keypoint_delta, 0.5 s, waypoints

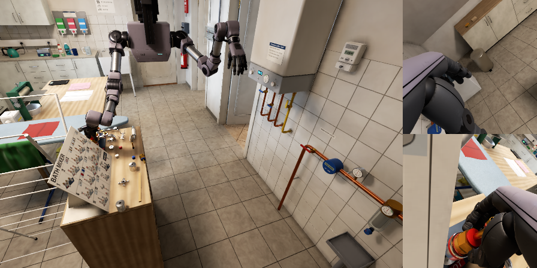R -674 728 970, -1 100 -1, -77 0 64, 22, tips -3 28 122, 22 62 124, 5 66 125, -12 43 55, -28 40 50. L 184 301 1088, 0 100 0, -25 0 97, 96, tips 15 12 123, 26 -105 124, 5 -106 125, -16 -106 122, -40 -102 103. Base. Camera 831, 1 57 82, 100 -3 0

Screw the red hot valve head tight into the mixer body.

R501501499528501520476501479t512489501i501512501m500510500r500498505l500499504 L500500500 B500500500
